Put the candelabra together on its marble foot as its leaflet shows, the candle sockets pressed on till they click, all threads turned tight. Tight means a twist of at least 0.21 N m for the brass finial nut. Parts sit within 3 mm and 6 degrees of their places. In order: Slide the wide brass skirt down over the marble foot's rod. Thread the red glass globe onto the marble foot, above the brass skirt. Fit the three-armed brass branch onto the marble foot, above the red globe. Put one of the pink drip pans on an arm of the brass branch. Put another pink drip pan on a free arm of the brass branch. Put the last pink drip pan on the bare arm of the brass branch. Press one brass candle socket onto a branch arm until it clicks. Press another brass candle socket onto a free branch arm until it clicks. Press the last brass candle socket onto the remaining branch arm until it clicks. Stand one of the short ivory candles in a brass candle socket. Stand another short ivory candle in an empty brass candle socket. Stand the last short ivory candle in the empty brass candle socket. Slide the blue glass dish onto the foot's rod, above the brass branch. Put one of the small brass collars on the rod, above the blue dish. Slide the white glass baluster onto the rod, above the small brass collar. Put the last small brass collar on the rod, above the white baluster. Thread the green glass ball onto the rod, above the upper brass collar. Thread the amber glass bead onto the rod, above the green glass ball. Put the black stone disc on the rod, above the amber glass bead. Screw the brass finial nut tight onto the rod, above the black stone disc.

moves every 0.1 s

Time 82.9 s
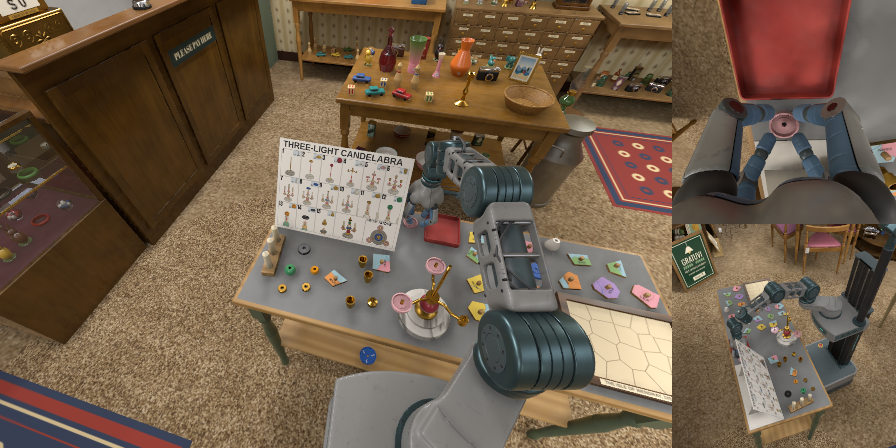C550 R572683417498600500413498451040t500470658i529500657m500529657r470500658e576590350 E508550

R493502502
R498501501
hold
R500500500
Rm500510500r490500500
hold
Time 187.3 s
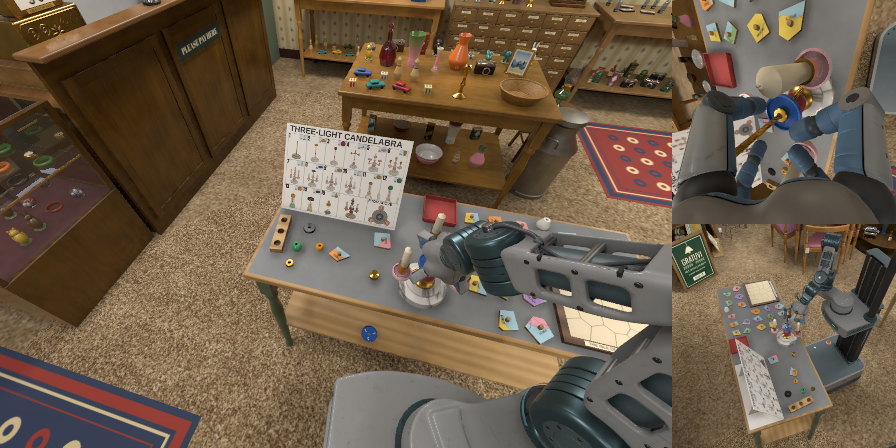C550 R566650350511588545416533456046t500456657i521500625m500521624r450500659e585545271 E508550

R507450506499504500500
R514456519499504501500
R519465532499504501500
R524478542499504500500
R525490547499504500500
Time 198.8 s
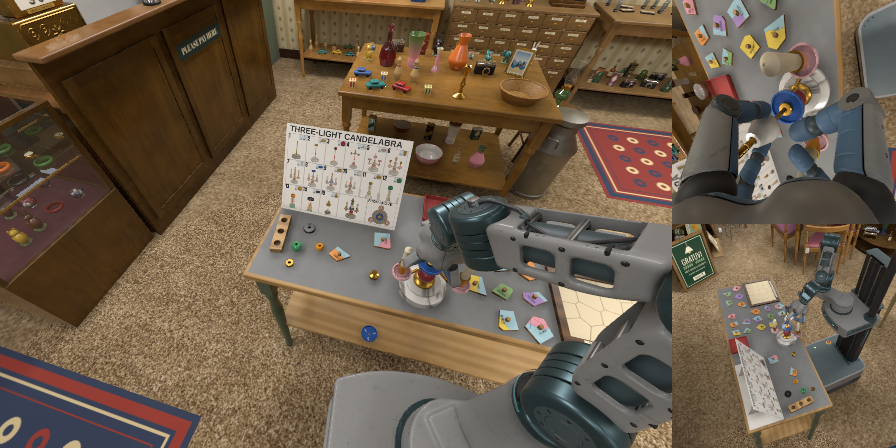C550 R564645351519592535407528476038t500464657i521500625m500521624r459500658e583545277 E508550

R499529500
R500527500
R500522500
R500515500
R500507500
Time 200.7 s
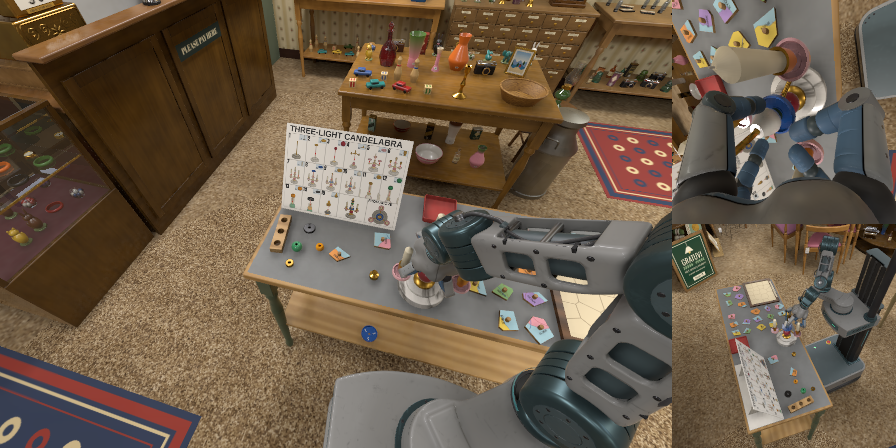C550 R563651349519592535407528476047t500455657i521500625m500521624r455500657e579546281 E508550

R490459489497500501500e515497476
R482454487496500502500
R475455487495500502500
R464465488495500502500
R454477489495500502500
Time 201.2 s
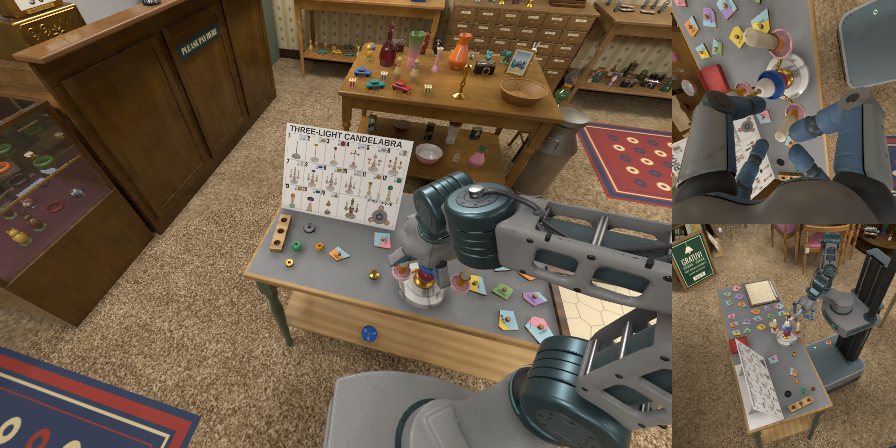C550 R550630343515594529406523474047t500455657i521500625m500521624r455500657e585545274 E508550

R448493493495501502500
R446506496495501502500
R446516499496500502500
R448520502496500502500
R450522506496500503500
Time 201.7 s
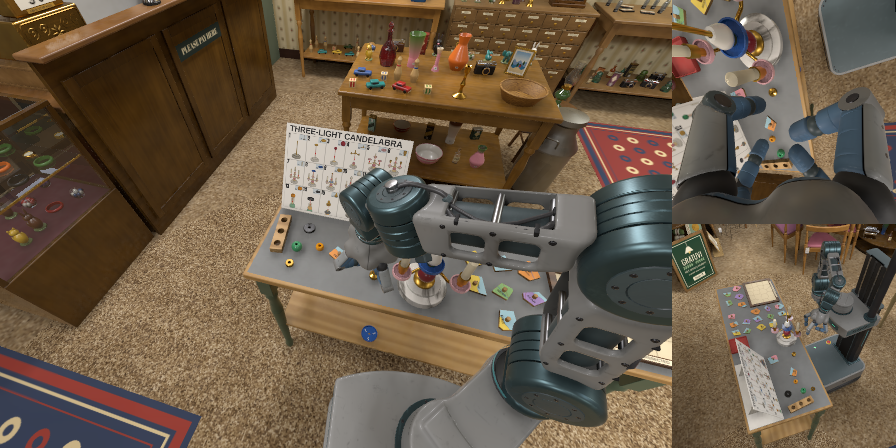C550 R522635341512597522405518473047t500455657i521500625m500521624r455500657e570546288 E508550

R450523510495499503500
R451524515496499503500
R452524519496500503500
R454524523496500504500
R457523527496500504500
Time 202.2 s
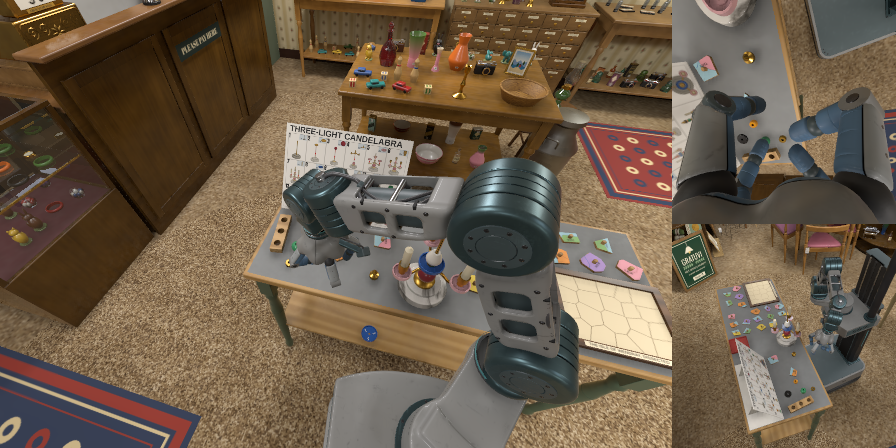C550 R496648350508599513405512472047t500455657i521500625m500521624r455500657e548554303 E508550

R459523531496500504500
R460523533496500503500
R462525535497500503500
R464527535497499504500
R467531533497499504500
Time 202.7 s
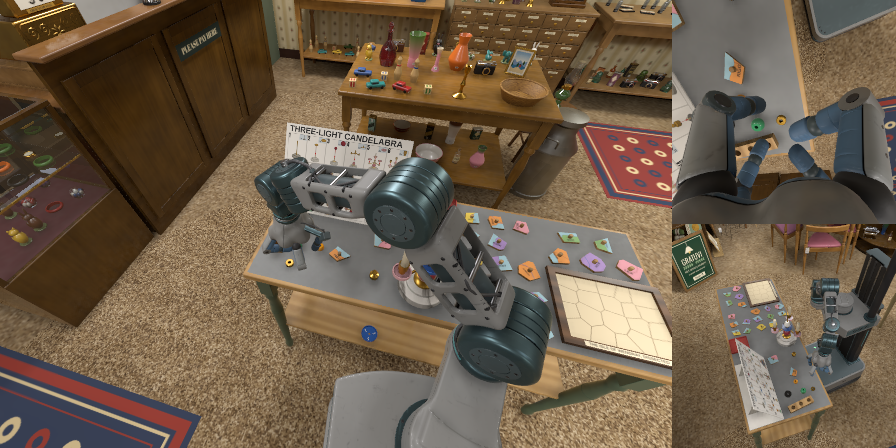C550 R476661366504600506405506471047t500455657i521500625m500521624r455500657e528567321 E508550

R470535531497500503500
R477537524497500503500e479534526
R484536517497500503500
R493529510498500503500
R497520505
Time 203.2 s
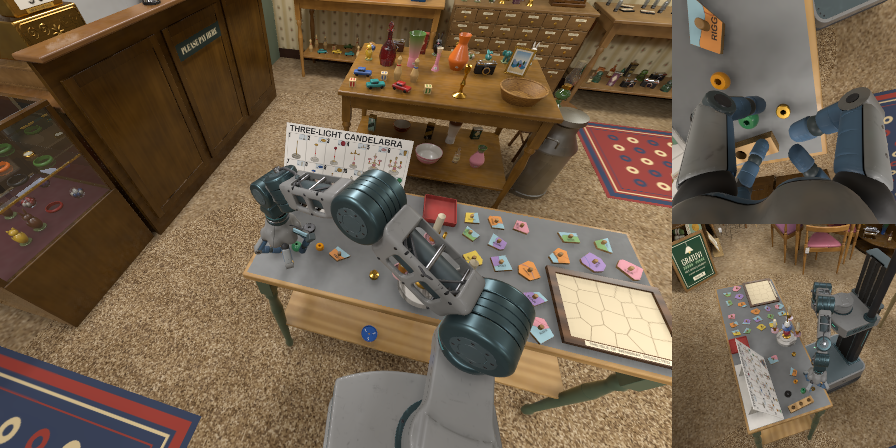C550 R466678375501600500404501471047t500455657i521500625m500521624r455500657e517583333 E508550

R499510502
hold
hold
hold
R501500500t500499501i500500501m500500501
Rt500493502i507500511m500507511r493500502
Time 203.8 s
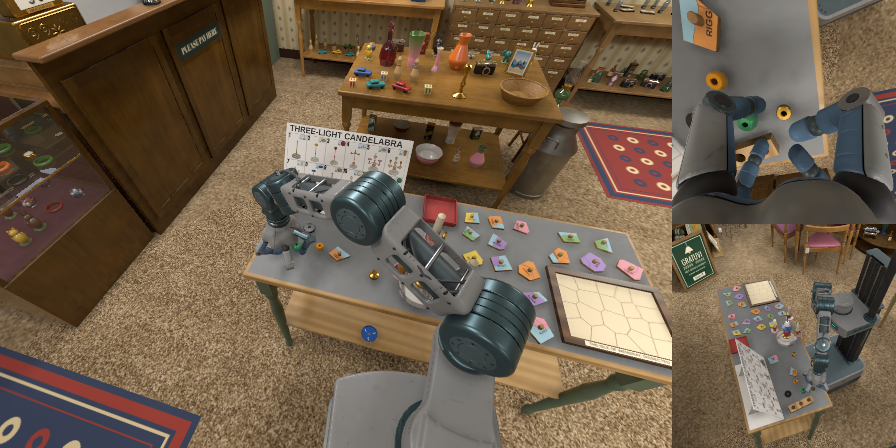C550 R466680376500600500404500471047t500455657i521500625m500521624r455500657e517584334 E508550

Rt500478504i528500529m500528529r477500504
Rt500463502i555500533m500555533r462500503
Rt500463498i564500520m500564521r461500498
Rt500475496i547500506r472500496
Rt500487497i526500498m500526498
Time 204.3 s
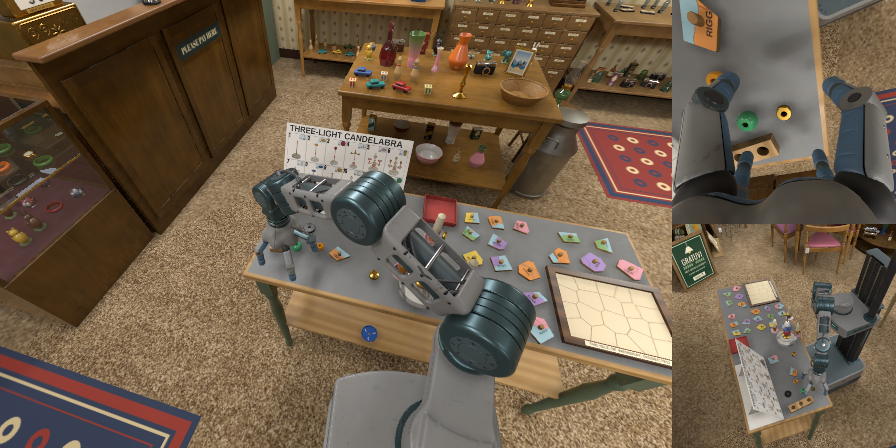C550 R466680376500600500404500471153t500412659i584500659m500584659r413500659e517584334 E508550

hold
hold
Rt500504499i503500497m500502498r499500498
Rt500514503i494500501m500492502r509500502
Rt500534507i481500506m500481506r519500506
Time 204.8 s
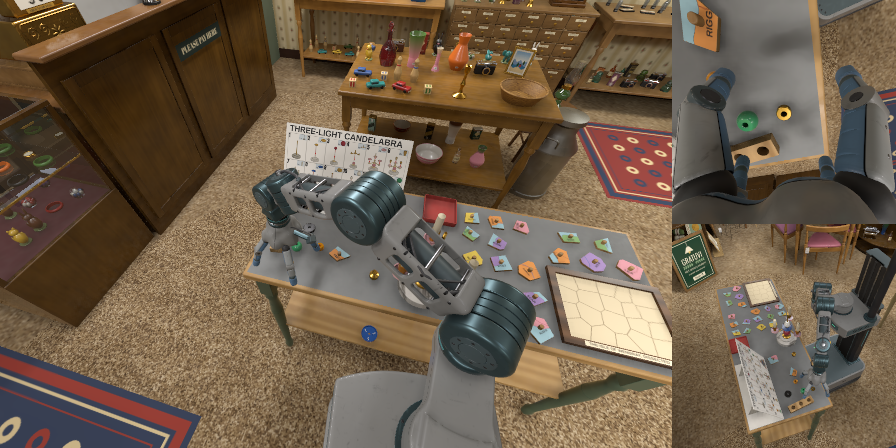C550 R466680376500600500404500471160t500412658i593500657m500593657r409500657e517584334 E508550

Rt500533505i481500506m500481506r519500505
Rt500530501i481500504m500481504r519500504
Rt500519498i481500503m500481503r519500503
Rt500516496i481500502m500482502r519500502
Rt500513495i484500501m500485501r515500500
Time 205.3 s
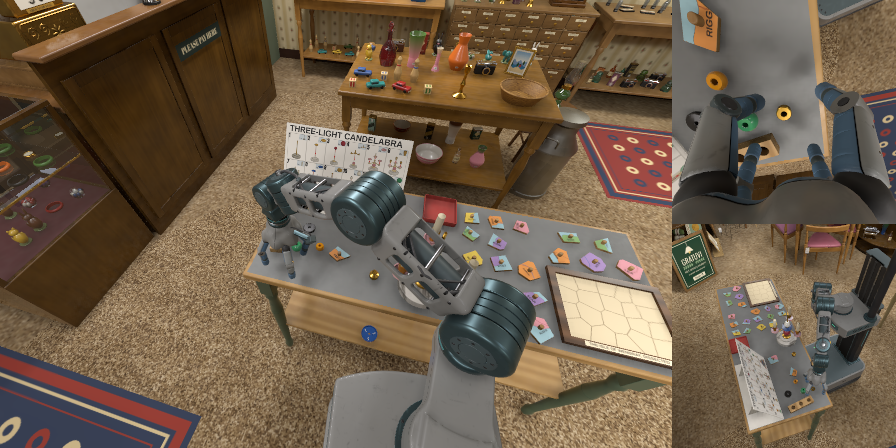C550 R466680376500600500404500471090t500455661i564500664m500564664r438500664e517584334 E508550

Ri488500499m500490499r510500499
Ri492500499m500493499r508500499
Ri493500499m500494499r507500499
Ri493500498m500493498r507500498
Ri501500498m500501498r501500498
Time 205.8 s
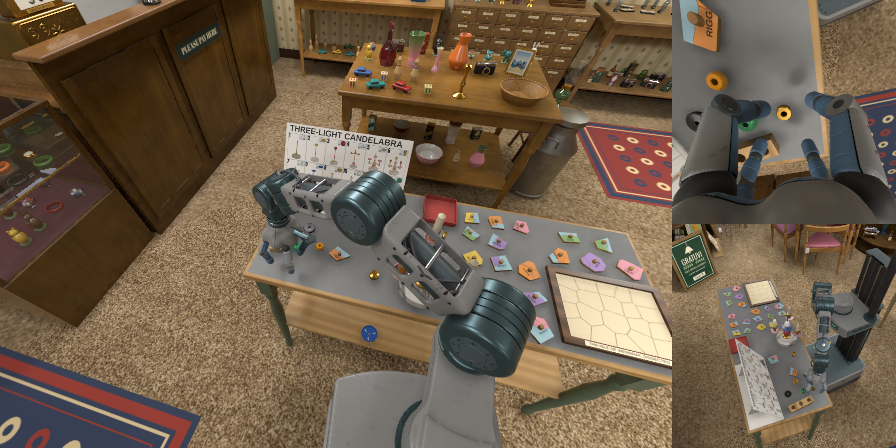C550 R466680376500600500404500471068t500463657i550500663m500551663r452500663e517584334 E508550

Ri494500498m500494498r505500498
Ri493500498m500493498r506500498
Ri491500498m500491498r508500498
Ri493500497m500493497r507500497
Ri494500497m500494497r505500497
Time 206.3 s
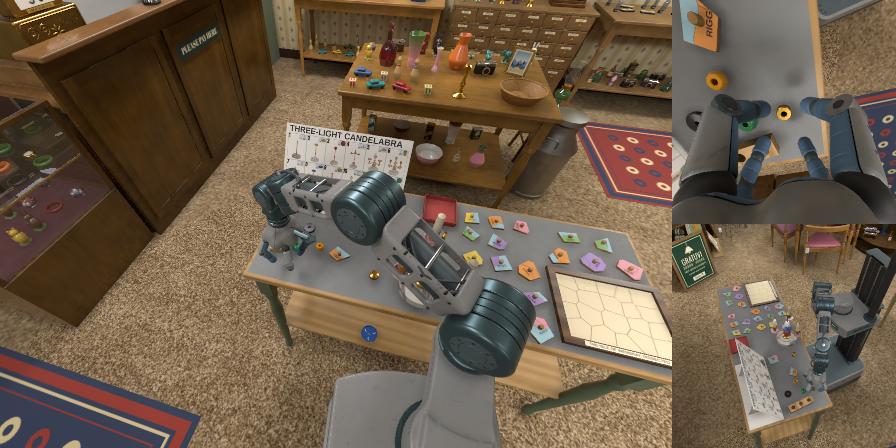C550 R466680376500600500404500471059t500463657i541500660m500542660r460500659e517584334 E508550

Rm500495498
hold
Rm500498499
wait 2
R500506500t500505500i495500500m500495500r505500500
R501513500
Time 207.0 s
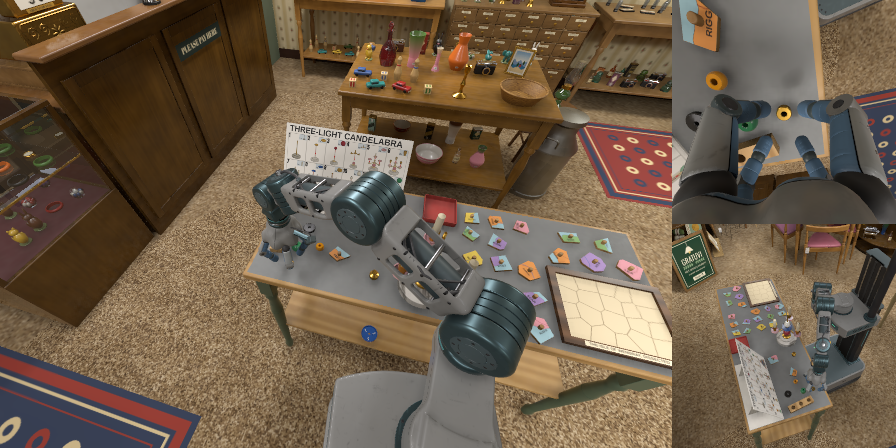C550 R466681376500600500404500471052t500464657i536500658m500536657r464500657e517584334 E508550

R501518500t500505500i495500500m500495500
R500519500t500505500i495500500m500495500r505500500
R500517500t500505500i495500500m500495500r505500500
R500512500t500505500i495500500m500495500
R500506500t500505500i495500500m500495500r505500500
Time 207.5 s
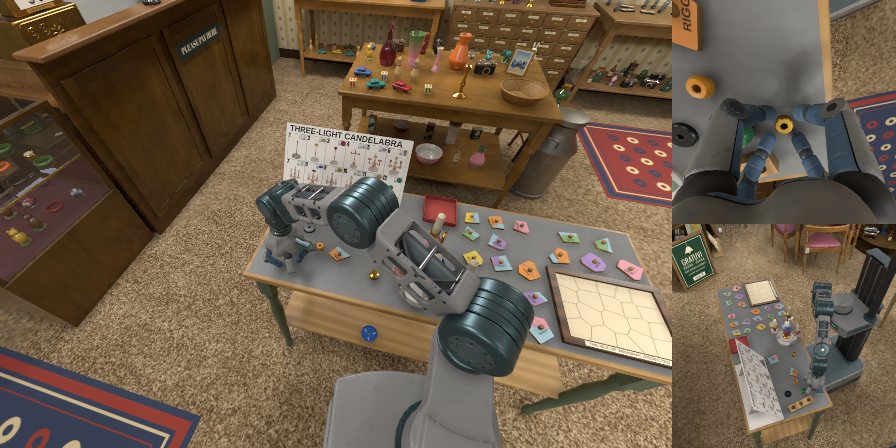C550 R466689376500600500404500471036t500473657i529500657m500528657r471500657e515589336 E508550

Rt500505500i495500500m500495500r505500500
Rt500505500i495500500m500495500
R501502501500501500500t500505500i495500500m500495500r505500500
Rt500505500i495500500m500495500r505500500
Rt500505500i495500500m500495500r505500500
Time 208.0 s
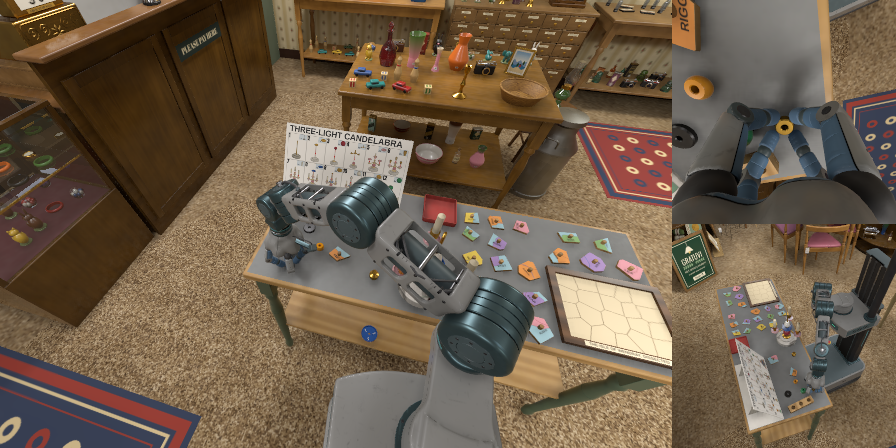C550 R466689376500600500404500471024t500479658i523500657m500523658r477500657e515589336 E508550

Rt500499500i495500500m500500499r505500500
Rt500503499i497500499m500496499r503500499
Rt500506497i493500496m500491496r507500496
R500501500t500509496i488500494m500487494r511500494
R501494500t500509496i488500494m500486494r512500494
R503485499t500508496m500487494
R513475497500501500500r511500495
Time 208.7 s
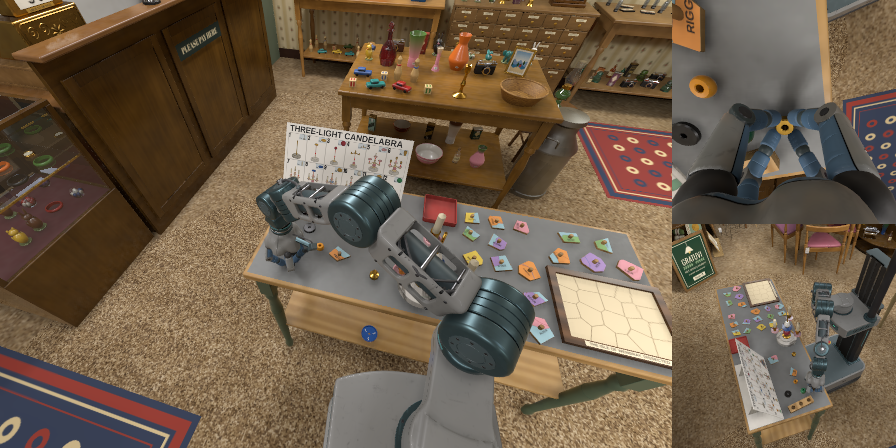C550 R467688376500600500404500471021t500481657i520500657m500521657r480500657e516587335 E508550

R524469495500502500500
R534466494500503500500e532474487
R539465492499503500500e537475485
R543466491499503500500e538474484
R543467492500503500500
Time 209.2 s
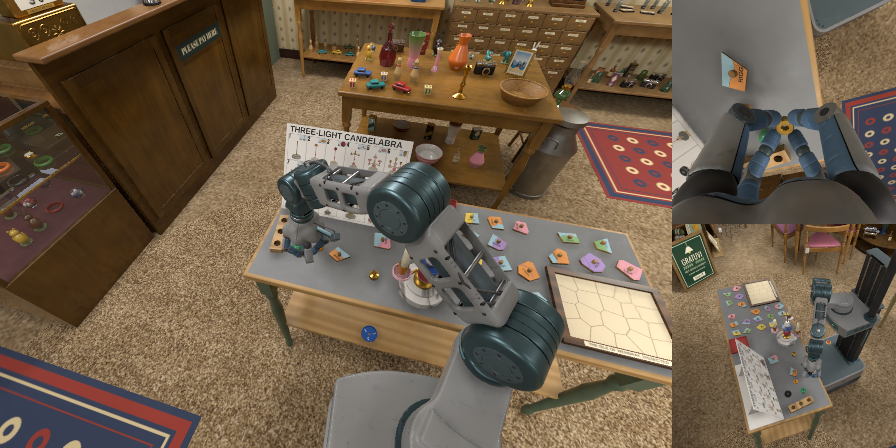C550 R484670372499600500403499476021t500482657i520500657m500521657r480500657e533574328 E508550

R544468491499503499500
R544468491499503499500
R544468491499503500500
R544468491499504500500
R545468491499504499500
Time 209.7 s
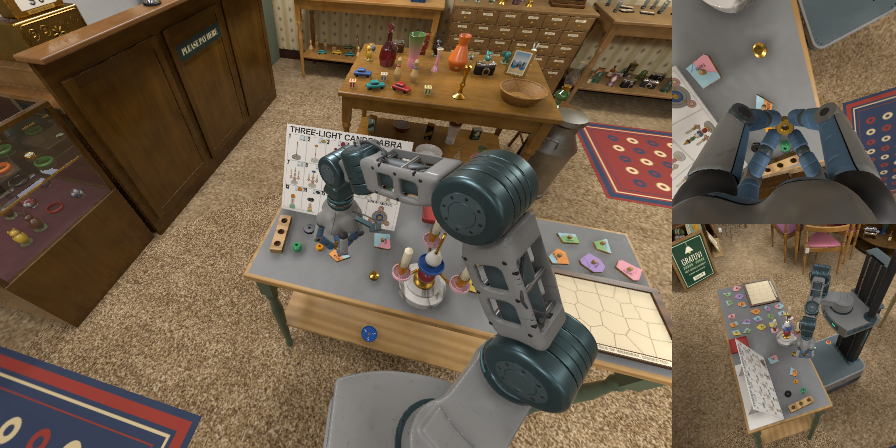C550 R505655368499600501402499481021t500482657i520500657m500521657r480500657e552560317 E508550

R544468492499503499500
R544468491499503499500
R544468491500503499500
R544468491500503500500e529490475
R544468492499503500500
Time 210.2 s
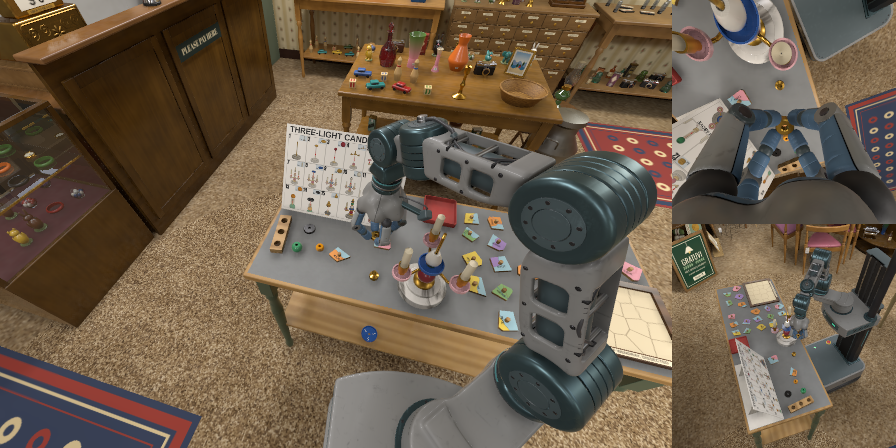C550 R531636363499600501401499488021t500482657i520500657m500521657r480500657e569551304 E508550

R545469492499503499500
R545469492499503499500
R545470491499504500500
R545471492500504500500
R542476492500503499500
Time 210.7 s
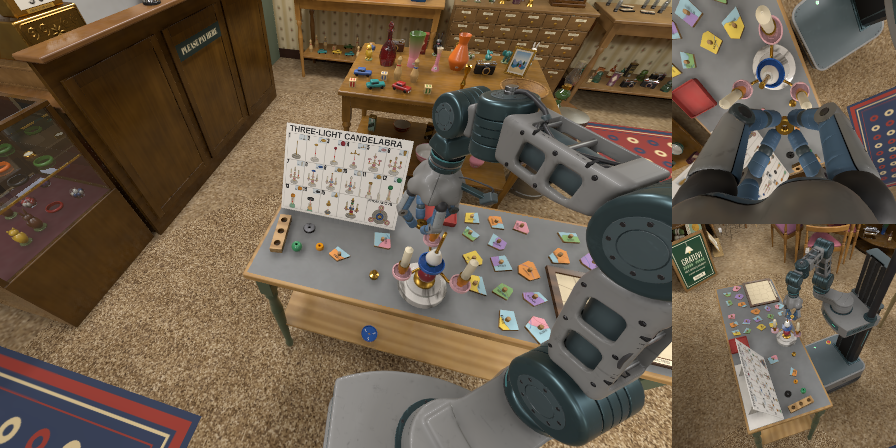C550 R555619359499600500400499494021t500482657i520500657m500521657r480500657e580547291 E508550

R536483493499502499500
R525493495
R516501498500501500500
R507503499
hold
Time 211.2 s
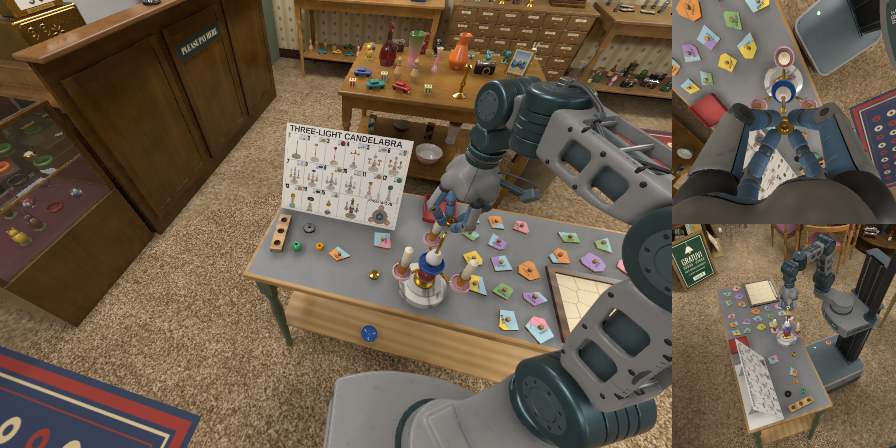C550 R567616356499600500400499497021t500482657i520500657m500521657r480500657e584546286 E508550

hold
hold
R500508501
R500515501500500499500i489501495m500486494r511501495
R500517501i489501495r511501495
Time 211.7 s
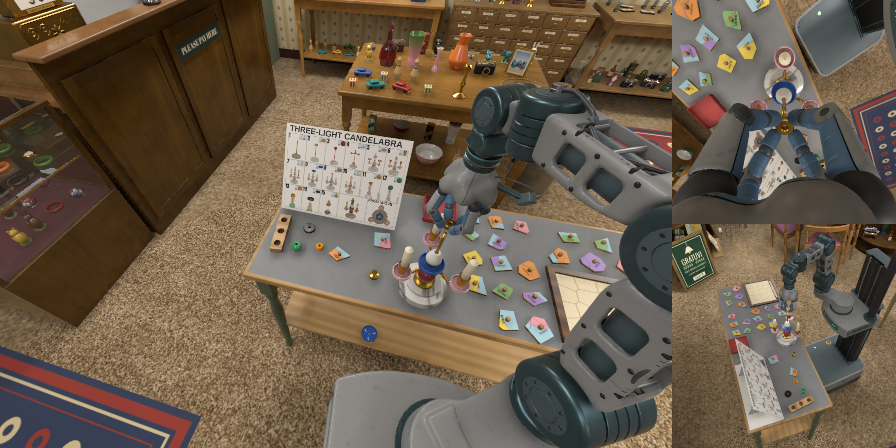C550 R567618357500600500400500497021t500482657i520500657m500521657r480500657e584546287 E508550

R500516500i489501495r511501495
R500514500t500507497i489501494r511501494
R500513500i489501494r511501494
R500515500i489501495r511501495
R501519500i489501495r511501495
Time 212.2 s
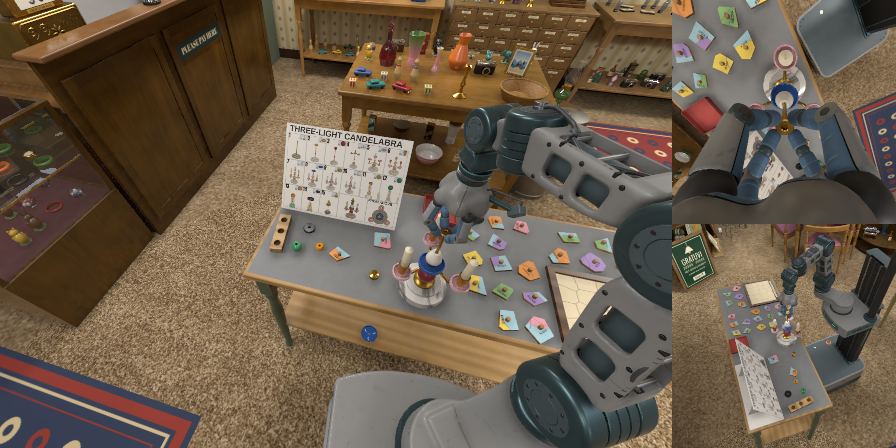C550 R567627357500600500400500497021t500482657i520500657m500521658r480500657e584547288 E508550

R501524500i489502495r511502495
R500527500i489502495r511502495
R500526500i489502495m500486493r511502495
R500524500i489502495r511502495
R500519500i489502495r511502495
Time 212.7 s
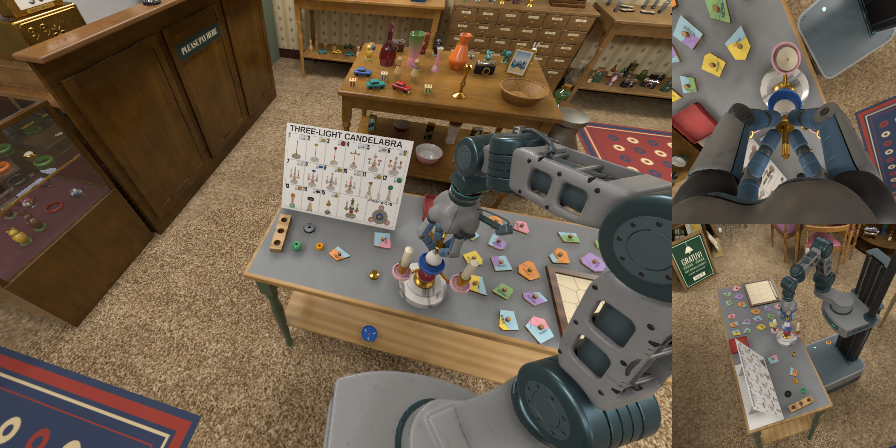C550 R567639357500600500400500497021t500482657i520500657m500521658r480500657e583548292 E508550

R500513500i489502495r511502495
R500507500i489502495r511502495
Ri489502495r511502495
Rt500507497i489502495r511502495
Ri489502495r511502495
Rt500505498i492501497m500490496r508501497
R500500500t500502499i497500499m500496499r503500499
Rt500499500i501500500m500501500r499500500
Rt500497500i503500500m500503500r497500500
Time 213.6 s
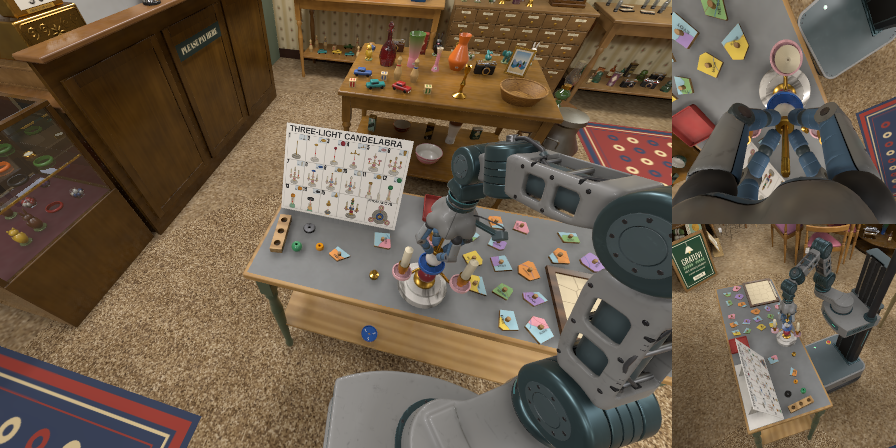C550 R567644357500600500400500497022t500481657i521500657m500522658r480500657e583549293 E508550

R500499500t500495500i505500500m500505500r495500500
R499491500t500481500i518500500m500517500r482500500
R497482502500498500500t500482500
R489480510500496500500i512500500
R478484519499495500500t500496500m500504499e492507516
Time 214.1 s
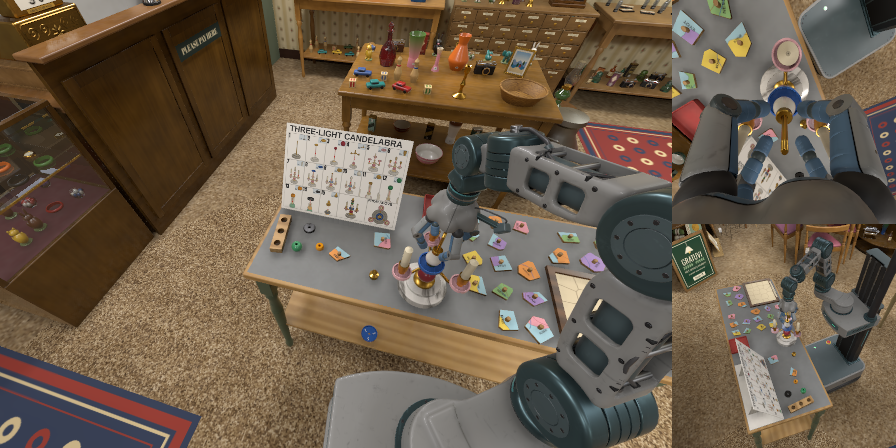C550 R565638359500600500400500494058t500461657i538500657m500538658r462500657e582548293 E508550

R468496529499493500500e486512528
R462509533500492500500e480512536
R460519535500492500500
R460523534500492500500
R460524531501491500500
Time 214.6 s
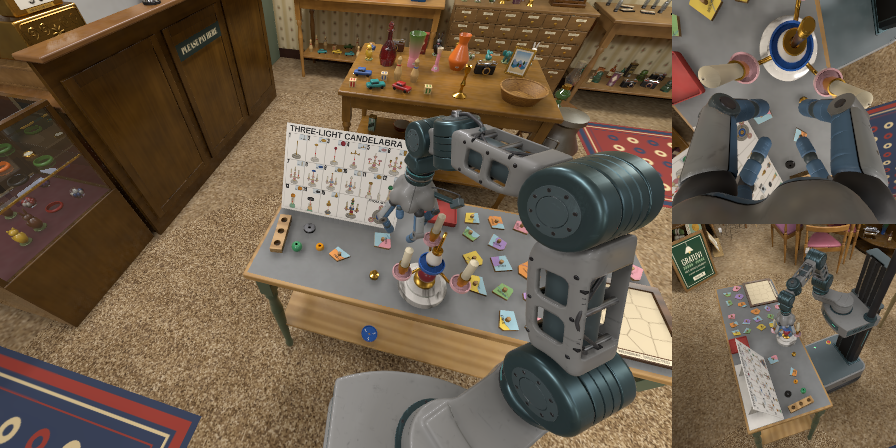C550 R546643375500600499402500480059t500460658i539500657m500539657r461500657e571555312 E508550

R458525529501491501500
R456525526501492501500
R454526522501492500500
R453526517501491500500
R451526514501491500500
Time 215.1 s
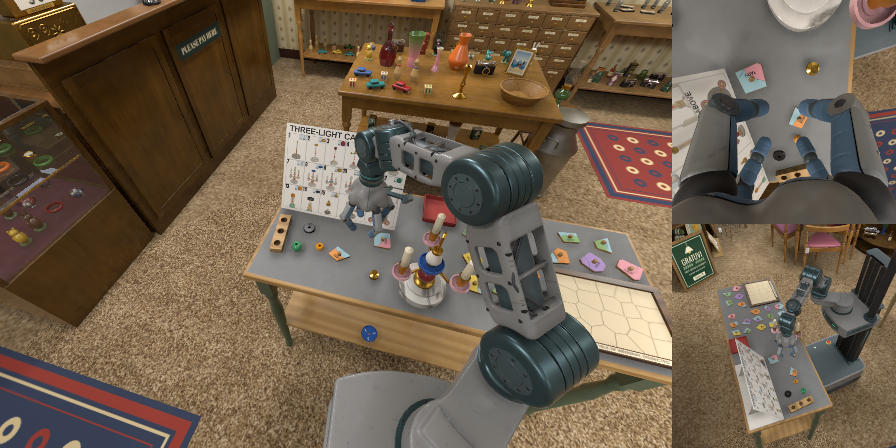C550 R522656387500600499407500464059t500460658i539500657m500539657r461500657e555566329 E508550

R451526511501492500500e467524519
R450525509501492501500
R450525505501492501500
R450525503501492500500
R449525501501491500500
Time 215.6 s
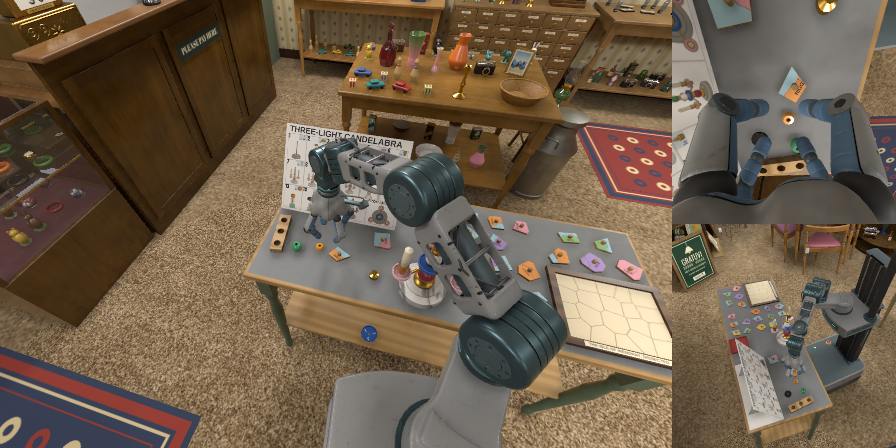C550 R498668391500600499412500452059t500460658i539500657m500539657r461500657e536578338 E508550

R450524500501491501500
R454522499501493501500
R461519498501494500500
R471513499501495500500
R481509499500497501500
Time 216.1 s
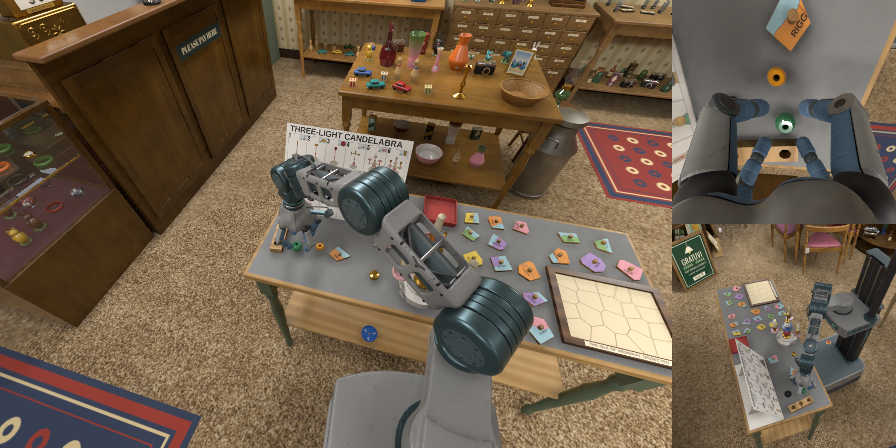C550 R474680391501600500420500440059t500461658i539500657m500539657r461500657e519588342 E508550

R491504500
hold
hold
hold
hold
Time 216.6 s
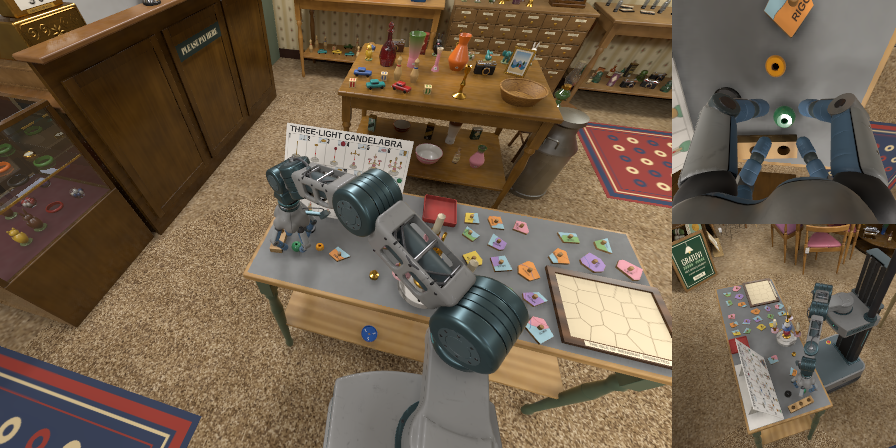C550 R471681391500600500421500439059t500461658i539500657m500539657r461500657e517589343 E508550

R500508499t500505500i495500500m500496500r504500500
R501516499501499500500e500512500
R501519500t500505500i495500500r504500500e499513501
R501515500t500505500i495500500m500496500r504500500
R500508500t500505500i495500500m500496500r504500500
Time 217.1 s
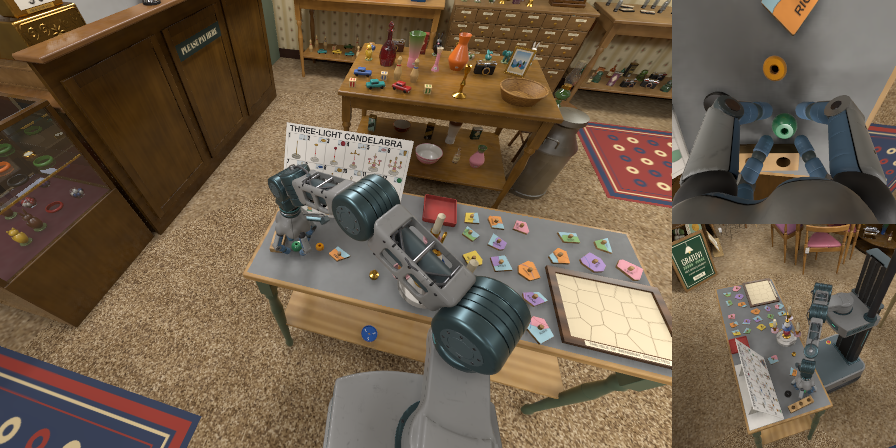C550 R471687391500600500421500438050t500466658i534500657m500535657r464500657e517593343 E508550

R500503500500500500500t500505500i495500500m500496500r504500500
R500500500t500505500i495500500m500496500r504500500
Rt500505500i495500500m500496500r504500500
Rt500505500i495500500m500496500r504500500
Rt500505500i495500500m500496500r504500500
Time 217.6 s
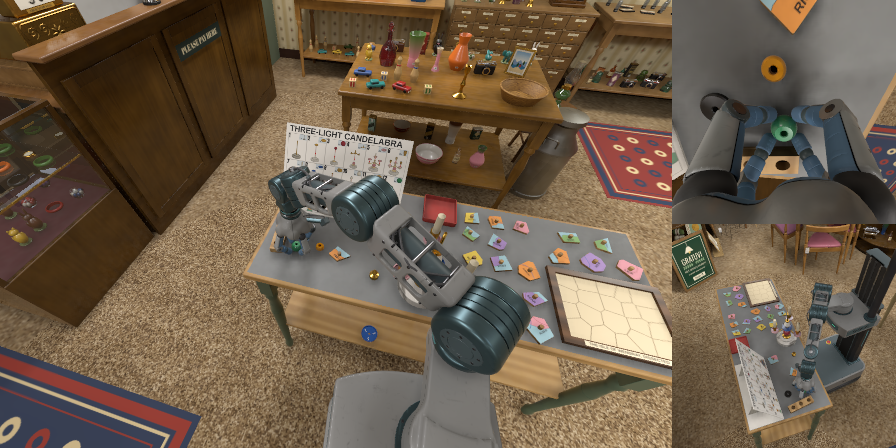C550 R471689390500600500421500438035t500475658i526500657m500529657r471500657e517594343 E508550

Rt500505500i495500500m500496500r504500500
Rt500501500i499500500m500501501r504500501
Rt500502499i498500499m500499500r501500500
R500499500t500506497i492500496m500493497r506500497
R500493500t500509496i487500494m500487495r511500495
R502484499500501500500i488500495m500488495r510500495
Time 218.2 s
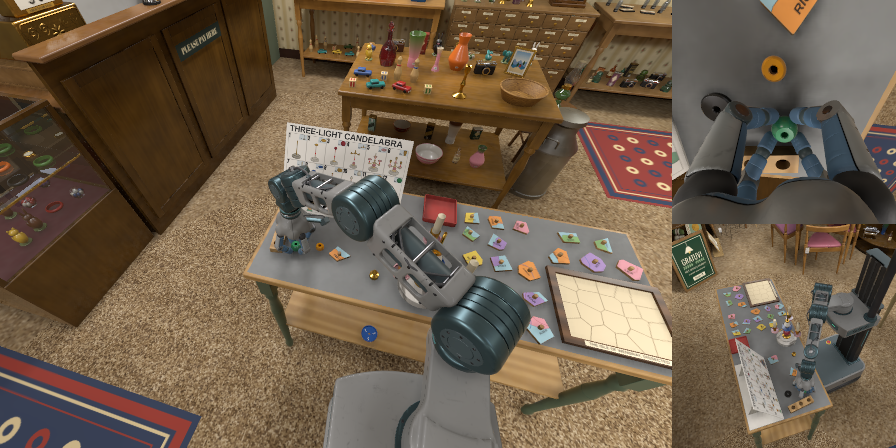C550 R471688390500600500421500438030t500478657i524500657m500527657r474500657e517593343 E508550

R512476496500503500500m500489496
R523471492500505500500
R532467489500506500500m500489495r510500496
R537466486499507500500t500509496i487500494m500487494r512500495
R541467485499507500500t500510496i485500494m500486494r513500495
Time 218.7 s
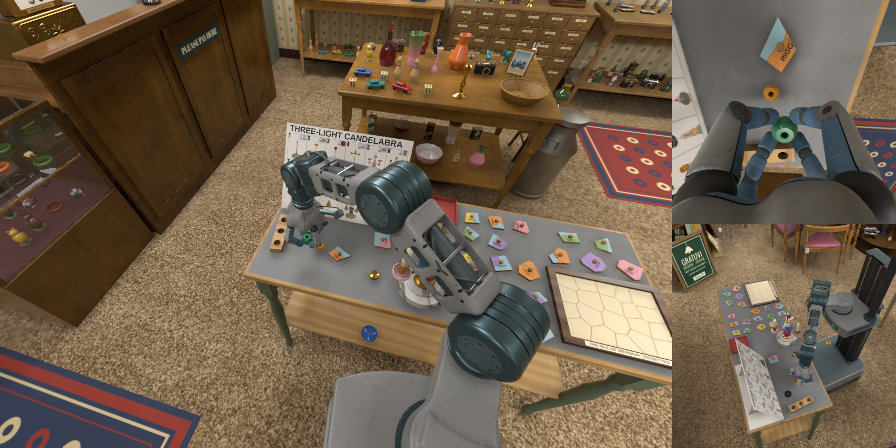C550 R484673386500600501416500446030t500478657i523500657m500526657r474500657e529579337 E508550

R543469485499507500500i485500493m500485493r514500494
R543470484499507499500
R542470484499507499500m500485494
R542470484499507499500e535479475
R543470485499507500500
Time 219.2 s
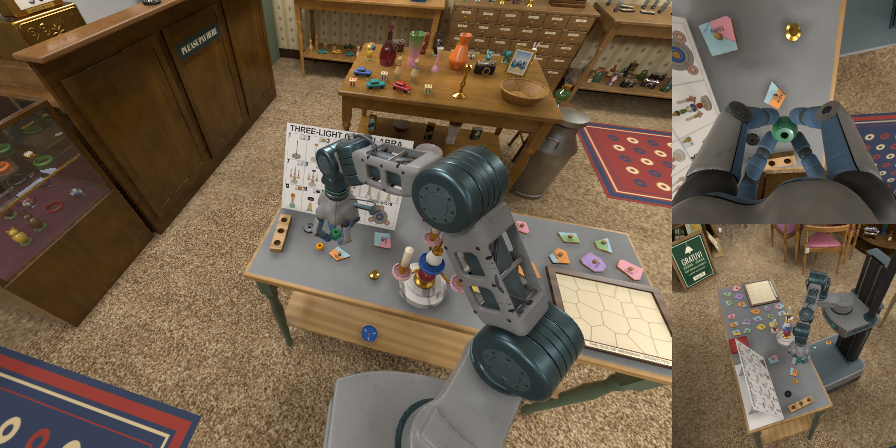C550 R504658379500600501410500456029t500478657i523500657m500526657r475500657e548565325 E508550

R544470485499507500500
R543470485499507500500
R542470484499508499500
R543470484499508499500
R543470484499507499500
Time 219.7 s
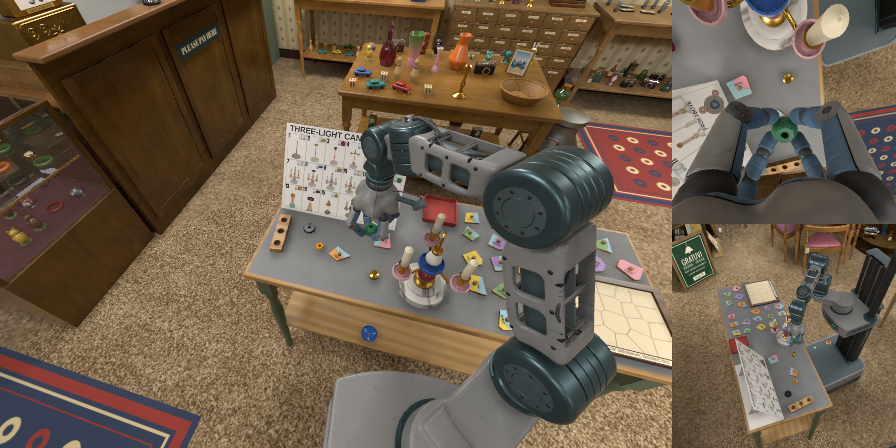C550 R526642371500600501405500468029t500478657i523500657m500526657r475500657e565555311 E508550

R543470485499507500500
R542470485499507500500
R543470485500507500500
R543470485500507499500
R542471485499507499500
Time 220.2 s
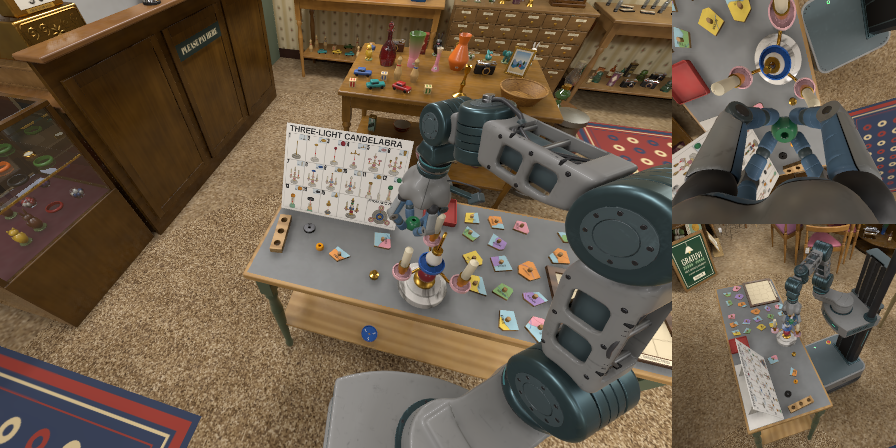C550 R552625362500600501402500482029t500478657i523500657m500526657r475500657e578548295 E508550

R537474487499506500500
R532478489499505500500
R524484491499504499500
R515489495499503499500t500509496i487500494m500486494r512500495
R507494498i485500493m500485493r514500494
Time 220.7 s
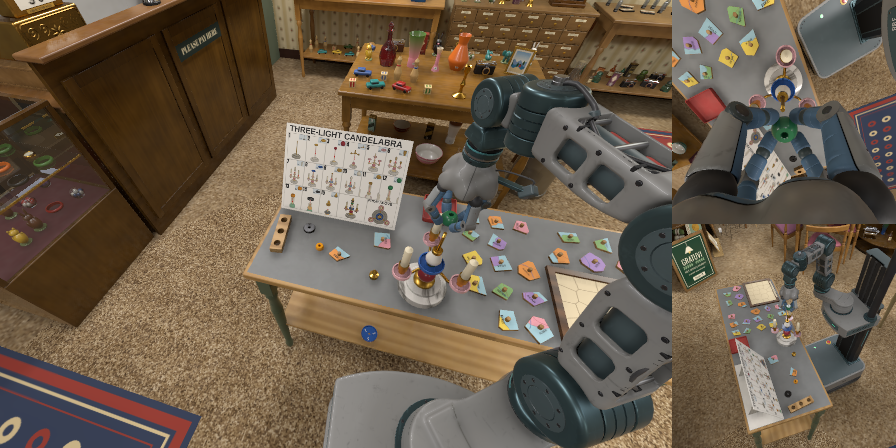C550 R566615357500600500400500490029t500478657i523500657m500526657r475500657e584546287 E508550

Rt500507497i490500496m500490496r509500496
hold
hold
R500509500
R501518500
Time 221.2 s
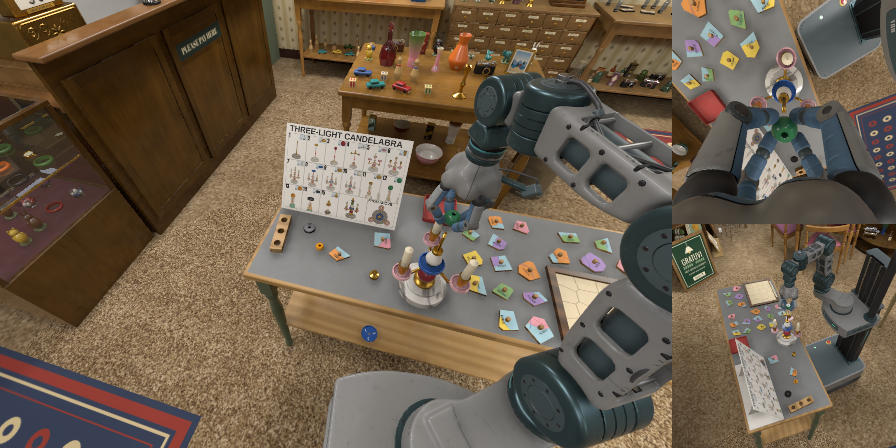C550 R567614357500600500400500491030t500478657i523500657m500526657r474500657e584546287 E508550

R501521500
R500519500t500508497i488500495m500488495r511500496
R500516500t500509496i486500494m500486494r512500495
R500515500t500510496i485500493m500484493r514500494
R500519500t500508496i487501494m500487494r512501495
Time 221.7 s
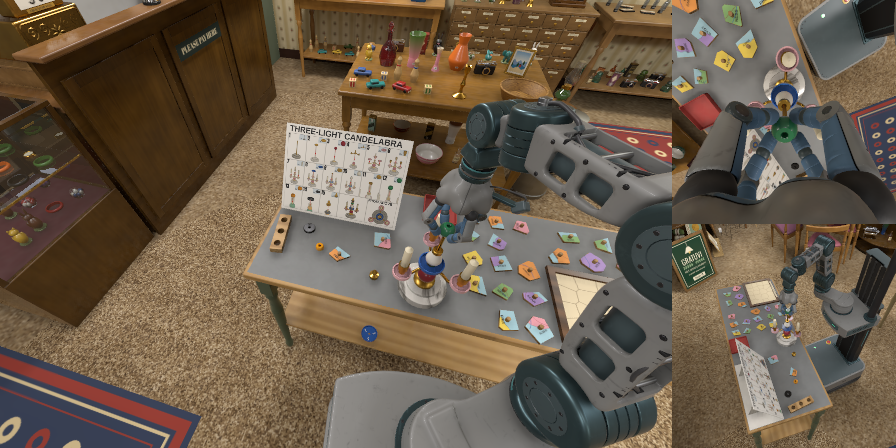C550 R567625357500600500400500491029t500478657i523500657m500526657r474500657e584547288 E508550

R500524500t500507498i490501496m500489496r509501497
R500527500t500507497i489501495m501489495r510501496
R500528500t500508496i487501494m501487494r512501495
R500523500t500510496i486501494m501485494r513501495
R500515500t500510496i485501493m501485493r514501494e501506502
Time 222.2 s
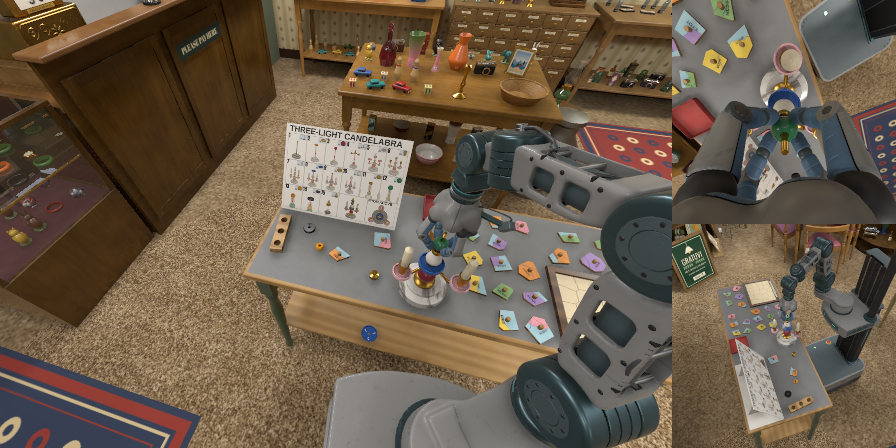C550 R567639357500600499400500491029t500478657i523500657m500526657r474500657e583548291 E508550

R500507500e501505499
Rt500508496i487501494m501487494r511501495e501502498
R500501500501500501500t500507497i490501496m501490496r509501496
R500500500
R500500500500500500500i489501495m501489495r510501496
